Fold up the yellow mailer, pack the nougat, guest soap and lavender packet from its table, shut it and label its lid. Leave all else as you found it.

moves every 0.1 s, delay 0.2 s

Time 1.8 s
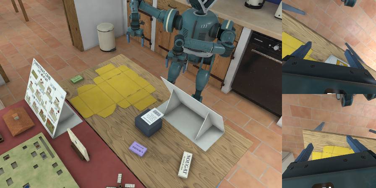C544 R491716615501600501589500455110e490663690 L559719541500600499589500455110e633678538

hold
R500498500 L500498500
R500492500e500492500 L500492500e500492500
R500484500e500483500 L500484500e500483500
R500477500e500478500 L500477500e500478500
R500473500e501476500 L500473500e499476501
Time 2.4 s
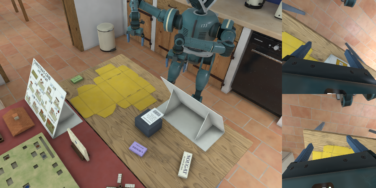C544 R491712615501600501589500455110e490659690 L558715541500600499589500455110e633674538

R500476500e501477500 L500476500e499478501
R500480500e500480500 L500480500e500480500
R500481500e500481500 L500481500e500480500
R500482500e500481500 L500482500e500481500
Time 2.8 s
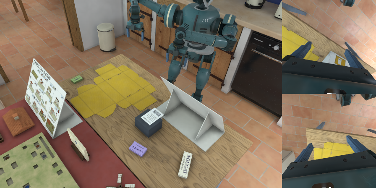C544 R491702615501600501589500455110e491649690 L559705541500600499589500455110e633664538

R500481500e500481500 L500481500e500482500
R500481500e500481500 L500481500e500482500
R500484500e499483500 L500484500e500483500
R500491500e498487500 L500491500e501487499
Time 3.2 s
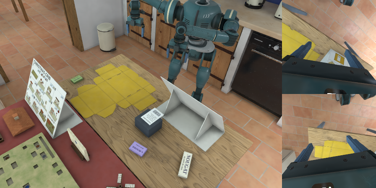C544 R491694615501600501589500455110e491643690 L559698541500600499589500455110e633658538

hold
hold
hold
hold
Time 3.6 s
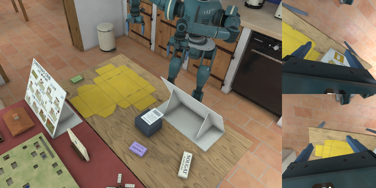C544 R491691615501600501589500455110e490638690 L559694541500600499589500455110e633653538

hold
B501499499
B504495494
B508489488
B512482482
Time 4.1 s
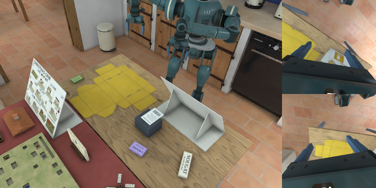C544 R491691615501600501589500455110e490638690 L558694541500600499589500454110e631653538

B516477476
B519473471
B521469467
B523466465
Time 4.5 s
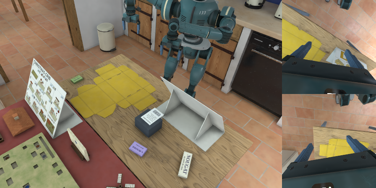C544 R479691622501600501586500450110e482638697 L542694544500600499586500449110e613653535

B524464463
B524464461
B524464461
B524465462
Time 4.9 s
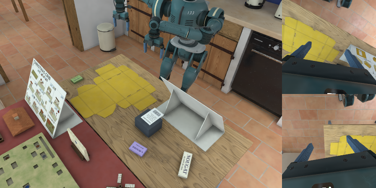C544 R459691634501600500580500441110e470638710 L513694550500600499580500440110e582653534

B523466465
B521470468
B518474472
B515478477
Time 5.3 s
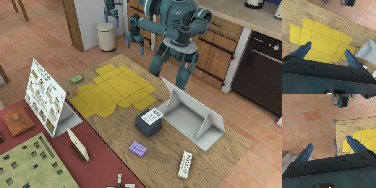C544 R441691650501600500573499432110e460638723 L485694560500600499573499431110e552653536

B511483483
B507489488
B503496495
hold
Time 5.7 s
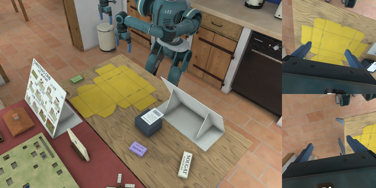C544 R431691660501600500569499427110e455638731 L469694568500600499568499427110e537653539

hold
hold
hold
hold
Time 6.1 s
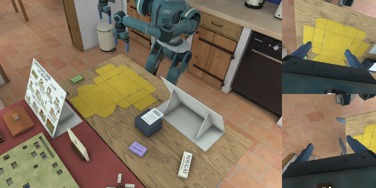C544 R431691660501600500568500427110e455638731 L468694568500600499568500427110e537653539

L500500501501499500500
L499501504503498501500
L498501509506496501500e503501498
L498501513509494501500e503499498
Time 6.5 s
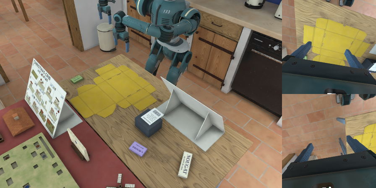C544 R430691661501600500568500427110e455638731 L468694568500600500569501427110e537653539

L497500516511493502500e504498497
L497500520513491502500e505500496
L496498523516488501500e505501496
L495496526520485501500e505503495
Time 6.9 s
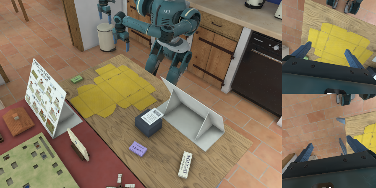C544 R430691661501600500568500427110e455638731 L467695574496599514575512435110e538653538

L493492528523483500500e505503495
L492487530525481498500e506502495
L491482531528478496500e508501494
L489477529530476494500e510502493
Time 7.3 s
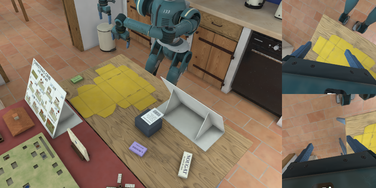C544 R430691661501600500568500427110e455638731 L464692586489590542587529460110e540654536

L486471525533474492500e509503493
L484466520536472489500e510505492
L481463512538471486500e511505492
L477460504540470482500e511503493
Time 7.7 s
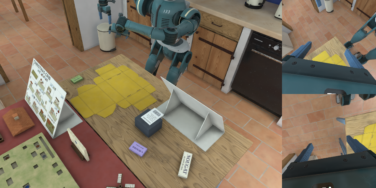C544 R430691661501600500568500427110e455638731 L460683597478569569596529502110e543654534

L474459493542469479500e511502493
L472461482545469477500e513504492
L471466470547469475500e513505492
L470473459549469473500e514506492
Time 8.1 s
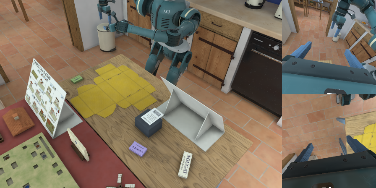C544 R430691661501600500568500427110e455638731 L449664598451526583581479554110e549655530

L471483449550469471500e512505493
L474495440551469470500e513504493
L479508434552469470500e514504493
L486522432553469470500
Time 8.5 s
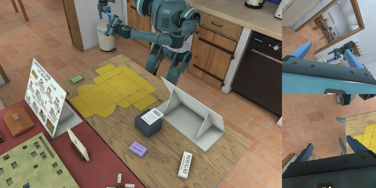C544 R430691661501600500568500427110e455638731 L436654580420498560533415541110e554657527

L494534433553469470500
L503545437553469471500
L513554444551469471500e513504495
L523561452549468471500e514505495
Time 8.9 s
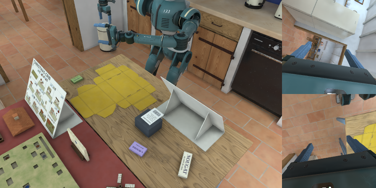C544 R430691661501600500568500427110e455638731 L431663554403505524489403477110e559658525

L532564460546468471500e512502496
L541563463541467471500
L548556463533468473500
L552546465524471475500
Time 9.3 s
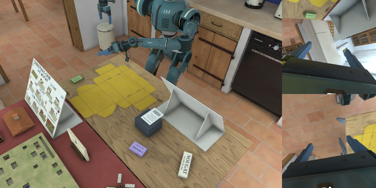C544 R430691661501600500568500427110e455638731 L442691530412547492488462408110e566660523

L555538467519474476500
L555532473516477477500e515505496
L554527479515479478500
L552522486514482480500
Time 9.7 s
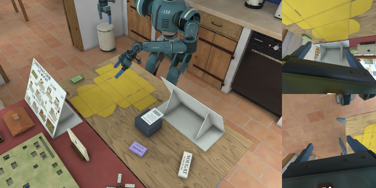C544 R430691661501600500568500427110e455638731 L465711516442580483523496403110e574662521

L549517492512484482500
L545512495511486483500
L540509498510488485500e509504498
L535506499509490487500
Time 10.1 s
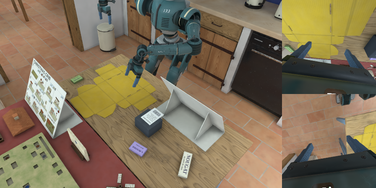C544 R430691661501600500568500427110e455637731 L485719511468594488545505411110e578662520

L529504501508491489500
L524501501506493491500
L519502502505495492500
L513501502504497495500
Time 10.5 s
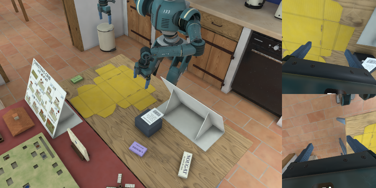C544 R430691661501600500568500427110e455638731 L501722510488599498561506421110e582663520

L507500501502498497500
L503500500
hold
hold
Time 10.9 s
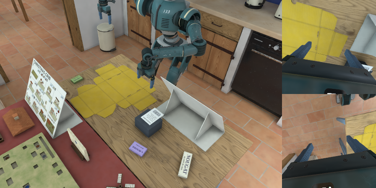C544 R430691661501600500568500427110e455638731 L507723511496600504566505425110e584663520

hold
R499501500499501500500
R498503501498502499500
R496505503498504498500 L500500500
R494507503497506498500e500512505
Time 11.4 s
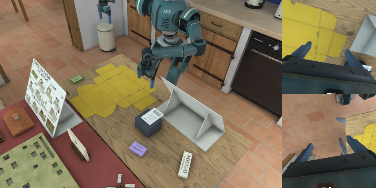C544 R430691661501600499568499426110e455638731 L507723511496600504566505425110e584663520

R494509502495507497500e501515507
R494513502494508496500e500521507
R493516500493508495500
R493519496493508494500e497530505
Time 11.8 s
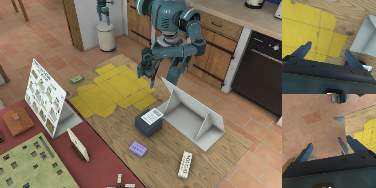C544 R428696662506600492559490420110e455646734 L507723511496600504566505425110e584663520

R494522492493508493500e495530501
R496525487493508492500e493533497
R498526481493506492500e490536493
R500527474494505492500e488537487
